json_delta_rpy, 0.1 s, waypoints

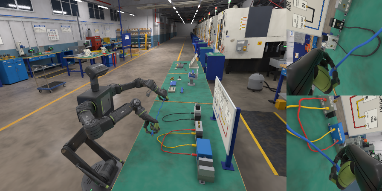R 547 -272 138, 12 -50 -86, 97 25 -1, 2, tips 17 34 106, 18 58 108, 7 45 63, -10 42 56, -22 42 51. L 548 273 144, 13 50 -86, -97 24 0, 3, tips 18 -34 106, 18 -59 108, 7 -45 63, -10 -43 56, -22 -42 51. Base. Camera 737 -1126 743, -25 90 -36, 97 25 -5

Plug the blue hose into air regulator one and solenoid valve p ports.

{"right": {"position": {"x": 0.0, "y": 0.5, "z": -0.1}, "rotation": {"roll": -0.2, "pitch": 0.0, "yaw": 0.7}, "grip": 0.00, "thumb": {"thumb_x": 0.3, "thumb_y": 5.2, "thumb_z": -2.4}, "index": {"index_x": 0.9, "index_y": -6.5, "index_z": -3.4}, "middle": {"middle_x": 0.0, "middle_y": 0.1, "middle_z": 0.0}, "ring": {"ring_x": -0.2, "ring_y": -1.1, "ring_z": 0.9}, "little": {"little_x": 0.5, "little_y": -0.4, "little_z": 0.3}}, "left": {"position": {"x": 0.2, "y": 1.2, "z": -0.2}, "rotation": {"roll": -0.1, "pitch": 0.0, "yaw": -0.7}, "grip": 0.00, "thumb": {"thumb_x": -0.1, "thumb_y": -4.9, "thumb_z": -2.0}, "index": {"index_x": 1.0, "index_y": 6.5, "index_z": -3.6}, "middle": {"middle_x": 0.0, "middle_y": -0.1, "middle_z": 0.0}, "ring": {"ring_x": -0.2, "ring_y": -0.3, "ring_z": -0.2}, "little": {"little_x": 0.7, "little_y": 0.9, "little_z": 0.6}}, "base": {"forward": -0.1, "left": -0.9, "turn_left": 0.0}}
